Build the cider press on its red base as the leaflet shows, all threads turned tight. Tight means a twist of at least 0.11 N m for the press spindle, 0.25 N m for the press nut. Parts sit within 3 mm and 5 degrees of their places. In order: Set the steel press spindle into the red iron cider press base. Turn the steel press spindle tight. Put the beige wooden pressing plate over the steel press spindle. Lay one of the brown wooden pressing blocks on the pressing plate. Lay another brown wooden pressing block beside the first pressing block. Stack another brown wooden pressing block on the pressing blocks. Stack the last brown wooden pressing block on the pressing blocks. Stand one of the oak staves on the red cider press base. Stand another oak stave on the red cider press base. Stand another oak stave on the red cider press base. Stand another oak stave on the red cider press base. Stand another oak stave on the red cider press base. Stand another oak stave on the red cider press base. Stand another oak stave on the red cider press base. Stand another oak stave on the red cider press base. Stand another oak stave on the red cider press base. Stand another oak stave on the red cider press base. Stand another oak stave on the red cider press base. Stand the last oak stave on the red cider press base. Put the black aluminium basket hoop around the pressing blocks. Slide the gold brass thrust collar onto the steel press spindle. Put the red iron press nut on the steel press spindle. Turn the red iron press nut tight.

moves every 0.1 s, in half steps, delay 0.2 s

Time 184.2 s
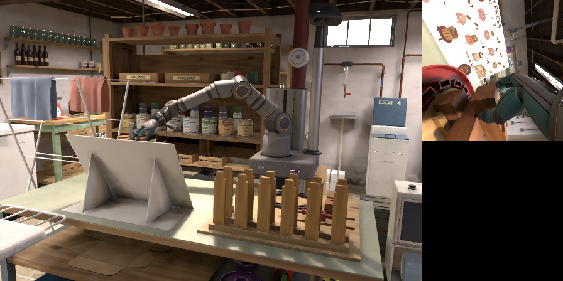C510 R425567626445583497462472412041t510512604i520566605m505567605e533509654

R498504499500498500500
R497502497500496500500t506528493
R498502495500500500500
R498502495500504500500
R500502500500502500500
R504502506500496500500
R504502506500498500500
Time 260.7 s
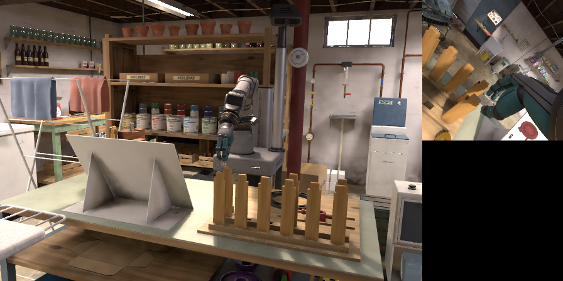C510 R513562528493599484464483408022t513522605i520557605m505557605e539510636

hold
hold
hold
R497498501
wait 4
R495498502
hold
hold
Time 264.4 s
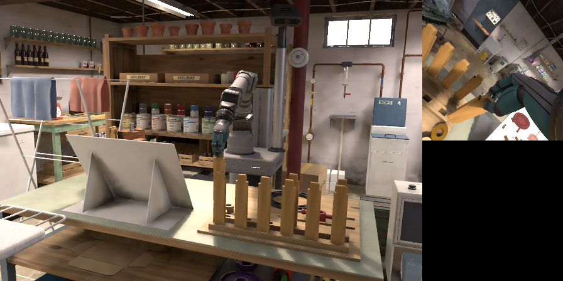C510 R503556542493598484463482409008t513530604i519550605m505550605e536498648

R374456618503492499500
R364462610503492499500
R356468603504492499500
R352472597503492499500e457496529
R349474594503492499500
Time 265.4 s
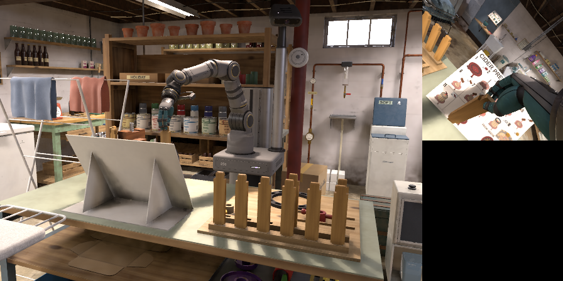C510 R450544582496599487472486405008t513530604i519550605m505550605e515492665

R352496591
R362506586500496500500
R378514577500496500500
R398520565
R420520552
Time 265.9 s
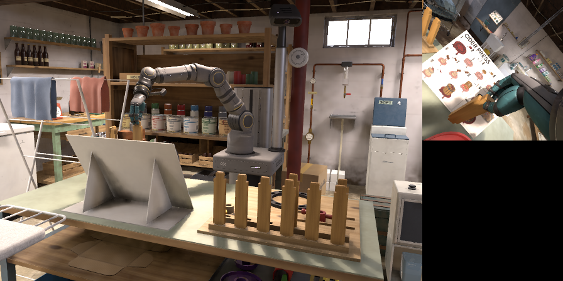C510 R425543598497599488475487404008t513530604i519550605m505550605e498502665

R440518538
R461512524
R478506513
hold
hold
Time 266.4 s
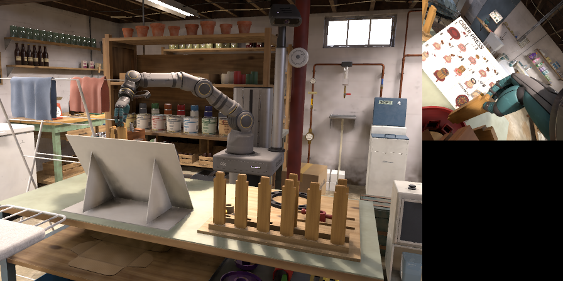C510 R411546607497599488476487404008t512530604i519550605m505550605e488512666

hold
hold
hold
hold
R503500499
hold
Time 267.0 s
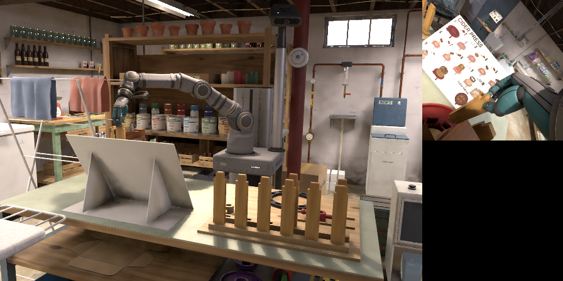C510 R410546607497599487476487404008t513530604i519550605m505550605e488512666

hold
hold
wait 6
R502500507501502503500
R505502517503504503500
R506502519502504505500
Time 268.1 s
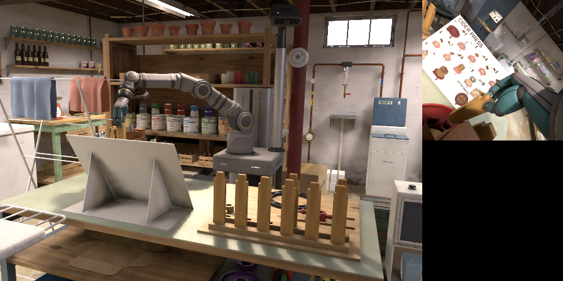C510 R411546607497599487476487404008t513530604i519550605m505550605e488512666

R507502517
R502502511
R500504506
R499506502
R500508500
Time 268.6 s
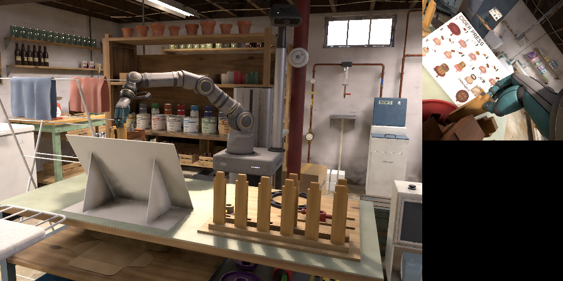C510 R411547610494599489474487404008t513530604i519550605m505550605e491507668

R503512499
R502514501
R500512500t501512496i500494499m500494497
R500508500
hold
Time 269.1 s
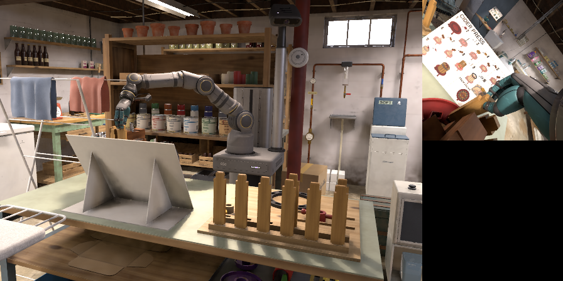C510 R411549610494599489474488404008t512530604i519550605m505550605e491507668

hold
hold
R500504500
R500512500t501509497i499496498m500496498
R500516500t500503499i500499499m500498499
R500516500t500499500i500501500m500501500
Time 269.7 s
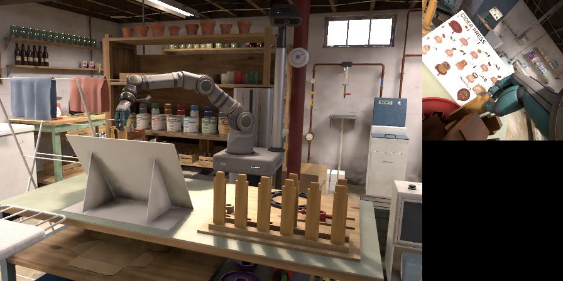C510 R411550610494599489474487404008t512530604i520550605m505550605e491507668

Rt500499500i500501500m500501500
R500506500t500498500i500502500m500502500
Rt500498500i500503500m500502500
Rt500497500i500504500m500503500
Rt500497500
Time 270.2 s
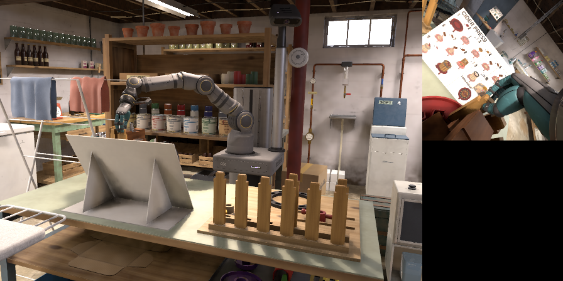C510 R411553610494599489474487404013t512527605i521552605m505553605e491507668

R501500498m500501500
hold
hold
R500480500
R501462498t501498500i499501500m500502500
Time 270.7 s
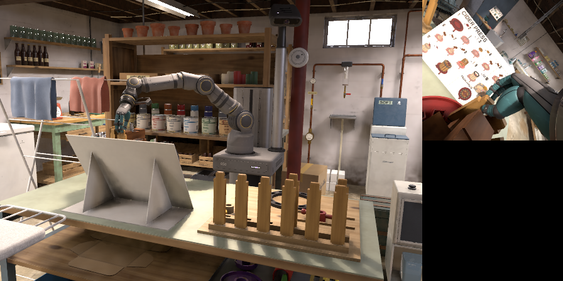C510 R411553610494599489474487404018t512524604i521555605m505555605e491507668

R509452493
R523458483
R550470463499502497500t500499500i500501500
R576484442498502495500
R601498420497502490500
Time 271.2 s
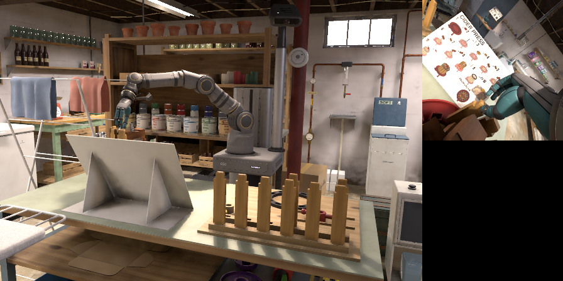C510 R414546608494599488474487404021t513523604i520556605m506557605e494505668

R619508405495502485500
R629514396492504480500
R635518392491504478500
R636522390489506477500
R633524391489506477500
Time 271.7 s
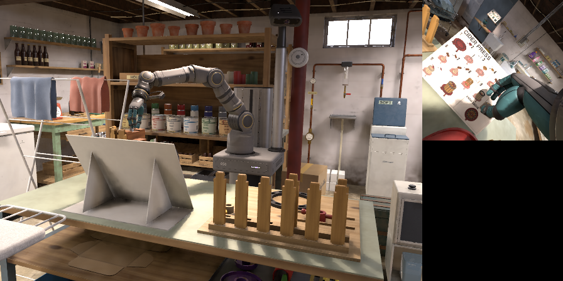C510 R434547593502599485471487405022t513522604i520557605m506557605e505497665

R627524397490504480500
R617524406493504483500
R602520418494502487500
R585516431497502490500
R564512447
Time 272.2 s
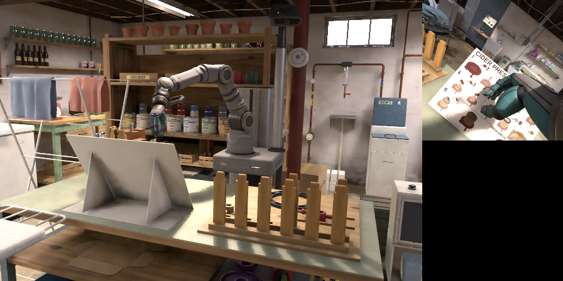C510 R459551573515597479466485407022t513522604i520557605m506557605e512495661

R546508461
R528506476498500499500
R515502488
R506500496498500499500
hold
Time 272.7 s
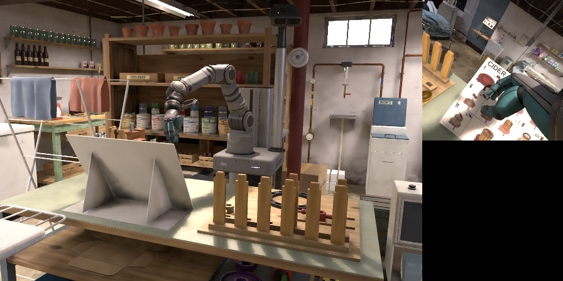C510 R470553563518596478465485408022t513522604i520557605m506557605e515495659

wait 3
R497500501
hold
hold
R497500501 B500503500
B499511500
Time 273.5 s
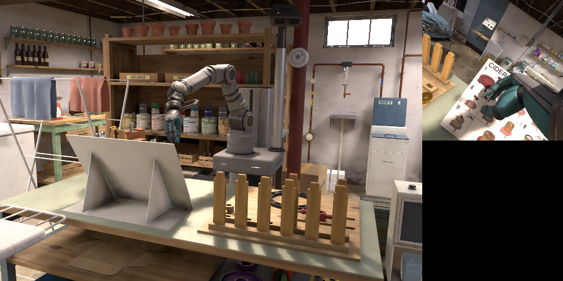C510 R470553563518596477465485408022t513522604i520557605m506557605e515495659

B499524500
B498537500
B497548500
B497556500
B497562500
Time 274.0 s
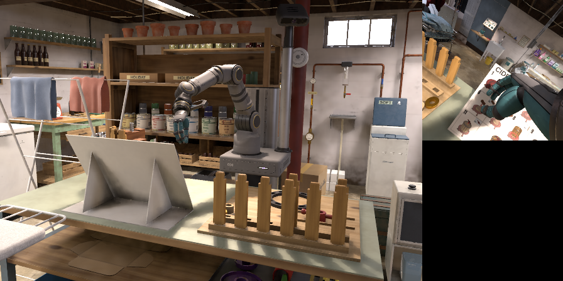C510 R486554558518596477465485408022t513522604i520557605m506557605e528495655

B496566500
B496567500
B496565500
B496560500
B497553500
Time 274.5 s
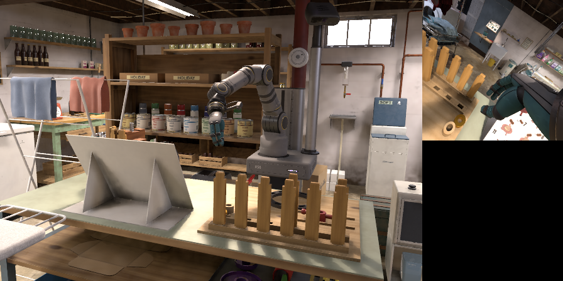C510 R518553547518596478465485408022t513522604i520557605m506557605e560495644

B498544500
B498533500
B499520500
hold
hold
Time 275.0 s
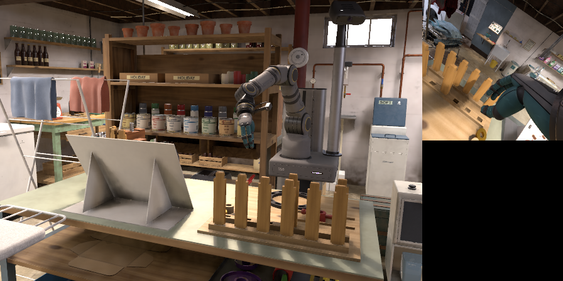C510 R535553542518596478465485408022t513522604i520557605m506557605e580495638

hold
hold
R517502487
R534504472499500497500
R563510448498502495500
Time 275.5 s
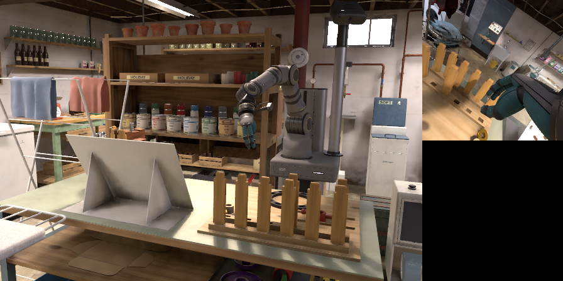C510 R535553542518596477465485408022t513522604i520557605m506557605e580495637

R588512428496502492500
R609516412494504487500
R618518402493504485500
R624518398490504481500
R627518397490504480500
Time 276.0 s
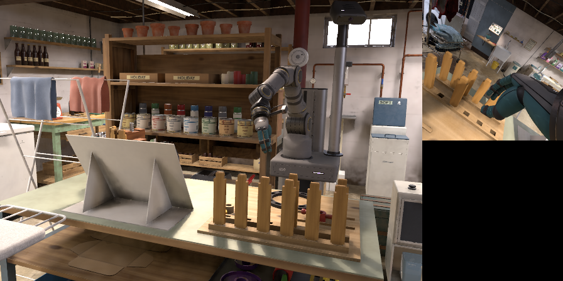C510 R551556528523594475463485408022t513522604i520557605m506557605e584497632

R629518398489506479500
R626518399490506480500
R619516405490504481500
R610514412493504485500
R593512425493502489500
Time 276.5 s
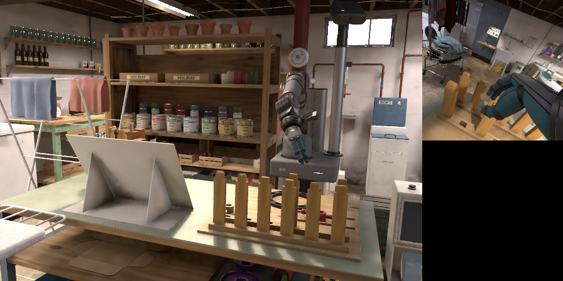C510 R576559508534589469458485411022t513522604i520557605m506557605e590505620

R580512438496502492500
R559508453
R542506466
R525502479
R512500490498500499500
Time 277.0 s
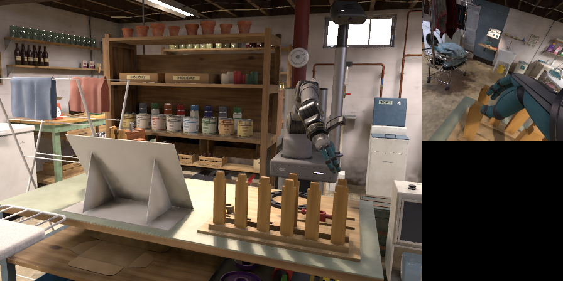C510 R592562496539586466456485412022t513522604i520557605m506557605e597513612

hold
R500498500
hold
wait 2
R498512499499500497500
R498526499
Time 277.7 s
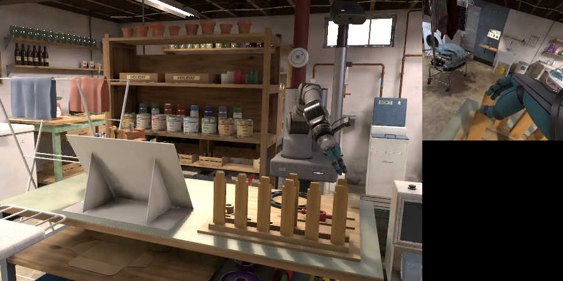C510 R593562495539586466456485412022t513522604i520557605m506557605e598514611

R498538499
R498542499t500503500i500497500m500498500
R498538499t500505500i500495500m500496500
R499534502t500505500m500496500
R499522502t500505500i500495500m500496500
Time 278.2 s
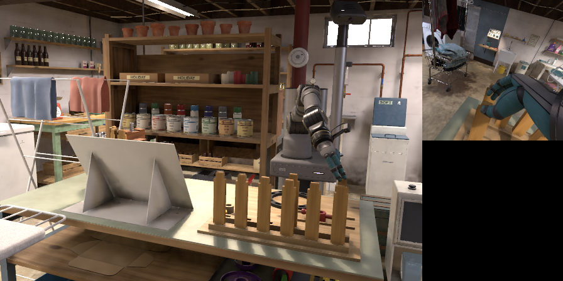C510 R593569495540585466456485412016t513525605i520554605m505554605e596516610

Rt500504500i500495500m500496500
Rt500504500i500495500m500496500
Rt500499500i500499500m500495500
Rt500504499i500498499m500499500
Rt500510496i499496498m500498498
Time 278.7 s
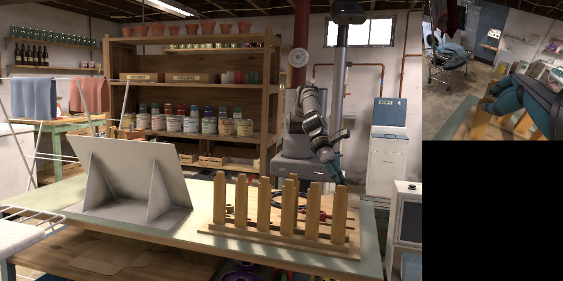C510 R593571495540585465456485412010t513527605i520550606m506549606e596517610

R498500499t501516494i499493497m499496497
Rt501514495
Rm499494498
R497494501
R497476501
R496454505
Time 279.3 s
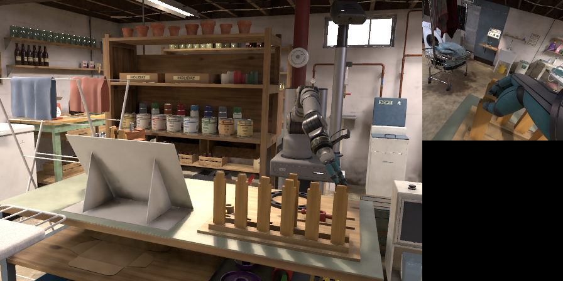C510 R593571495540585466456485412007t513530604i521550605m505550605e596517610

R482434519
R465422538500502500500
R439412563500512500500
R421404584500524500500
R406402600501536498500
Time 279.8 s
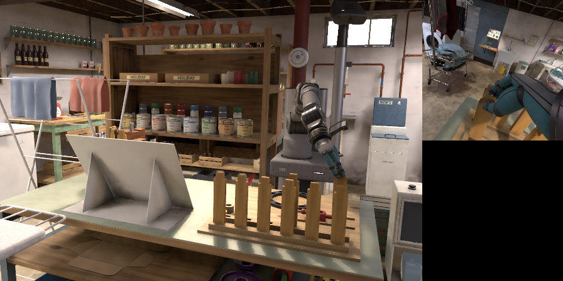C510 R590561498539585465455485412007t513530604i521550605m505550605e595510615

R397406609501546498500
R386416614501554498500
R379430616501560498500
R372450619501564498500
R367468620501566498500
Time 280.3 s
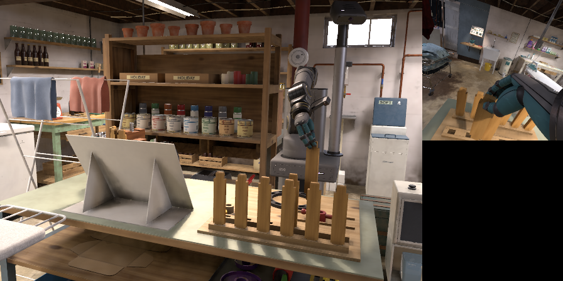C510 R569543518528585455431485429007t513530604i521550605m505550605e600494632

R367488622501566498500
R367502622501562498500e531486532
R368518623501558498500e524492522
R371528621503552499500
R377536615502544501500
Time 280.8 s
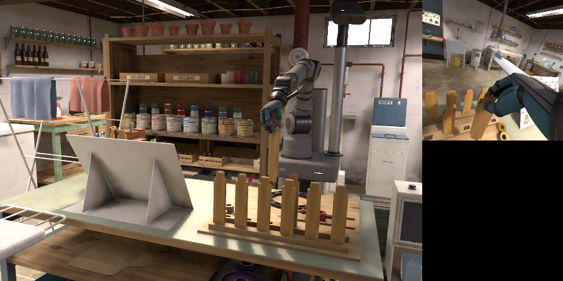C510 R546540539510584447409486460007t513530604i521549605m505550605e605489641

R387538606502536501500
R403536591502526501500
R419532577500516500500
R438526559
R455518541500504500500
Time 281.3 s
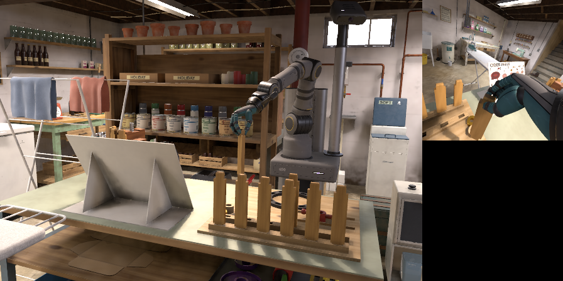C510 R524546559497585447402487484007t513530604i521549605m505550605e603488643

R472512524
hold
Rt502512496i498492498m500494497
R497500501
hold
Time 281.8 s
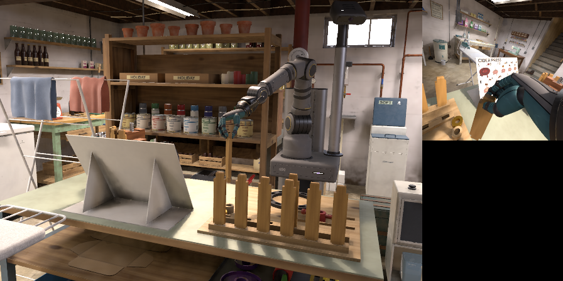C510 R517550566496585447402487487007t513530604i520549605m505550605e600488645

hold
B500497500
B501486500
B503472501
B504458501
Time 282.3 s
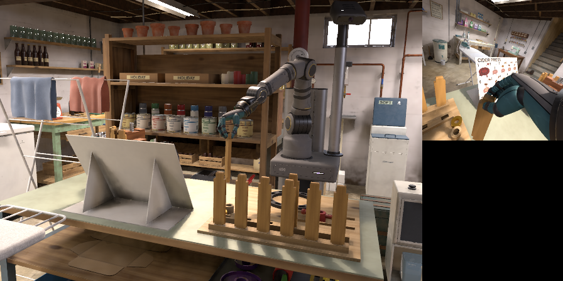C510 R516549567496585447402487487007t513529604i520549606m505550605e598488646

B505447501
B505440501
B506439501
B505443501
B505450501
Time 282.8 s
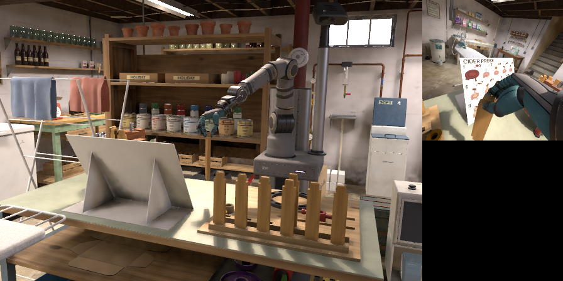C510 R492550573496585447402487486007t513529604i520549606m505550605e572488653

B504460501
B503474500
hold
hold
hold
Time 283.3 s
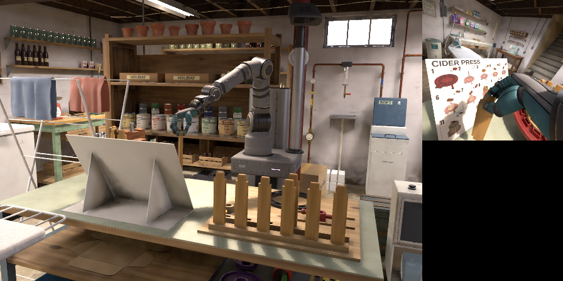C510 R472550579496585447402487486007t513529604i520549606m505550605e555488658

hold
hold
hold
hold
R486484516
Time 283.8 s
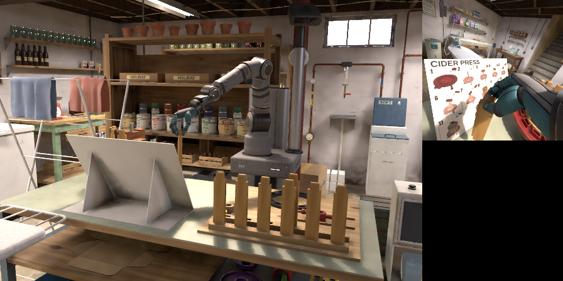C510 R473550579496585447402487486007t513529604i520549606m505550605e555488658

R470468536500502500500
R447442564500508500500
R431422586500516500500
R418406604500526500500
R412400615501534498500
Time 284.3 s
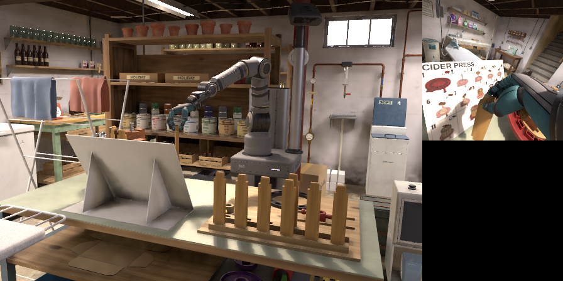C510 R465541588494585447401487491007t513529604i520549606m505550605e553486663

R407398622501540498500
R404396625501546498500
R404398625501548498500
R401402626502550501500
R399408625502550501500
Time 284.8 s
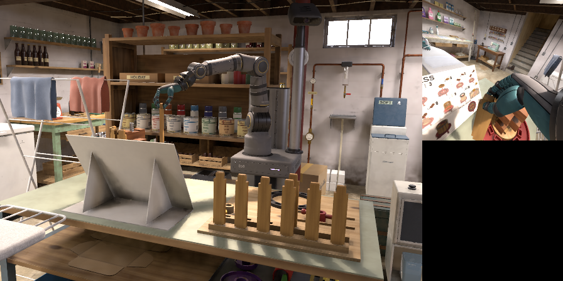C510 R449523609482585450402488515007t513529604i520549606m505550605e552485668

R395416626502550501500
R385434624500550500500
R377458621500550500500
R371500615501548498500
R371544604501548498500
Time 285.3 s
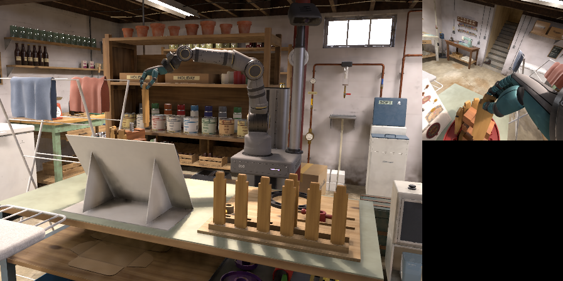C510 R428508634467585459412488546007t513529604i520549606m505550605e542490657

R380592584500544500500
R395626562500538500500
R414644539499530502500
R431648520502524501500
R447636506501516503500
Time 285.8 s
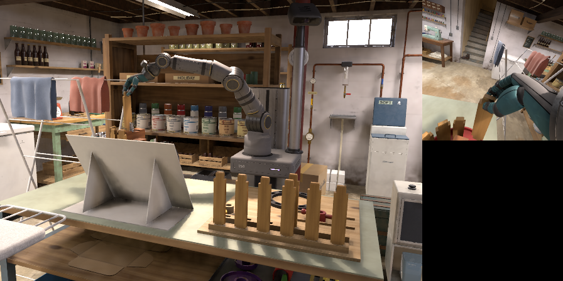C510 R405523649459586470428489568007t513529604i520549606m505550605e522503650

R460618498
R472590496499504502500
R482564496
R491538497500502500500
hold
